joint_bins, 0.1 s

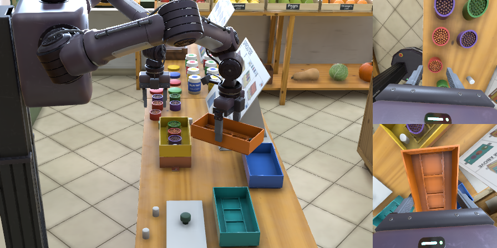R joints 113 19 -126 88 -62 22 22, 534 -109 136, 0 0 -100, 70 72 0, 99. L joints 103 67 -124 123 -69 -7 -136, 366 281 61, 0 0 -100, 99 -15 0, 60. Torso joints 770. Base. Camera 137 -1403 840, 18 87 -45, 98 -20 2

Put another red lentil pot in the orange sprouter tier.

131 126 126 132 131 130 105 203 128 128 128 128 128 128 128 139 128 128 128 128
